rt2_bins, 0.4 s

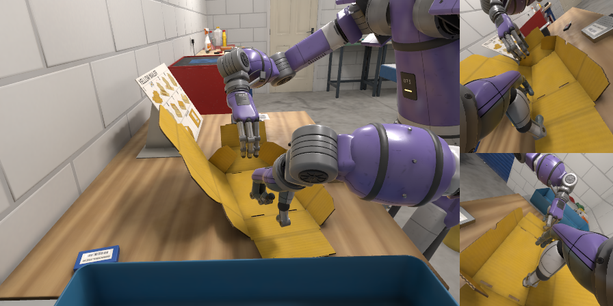R 472 -24 913, 2 0 -100, 0 100 0, 80, tips 15 2 126, 21 96 127, 4 98 125, -13 100 122. L 481 194 849, 9 -12 -99, -17 98 -13, 31, tips 16 -15 109, 16 -78 108, 7 -44 74, -10 -40 66. Base. Camera 650 695 1210, -16 -90 -39, -98 19 -4

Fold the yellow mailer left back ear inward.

0 130 148 67 128 131 128 22 128 116 126 128 133 127 128 129 128 128 128 128 142 179 111 123 124 152 190 128 125 127 129 131 128 128 128 128 128 128 128 128 128 128
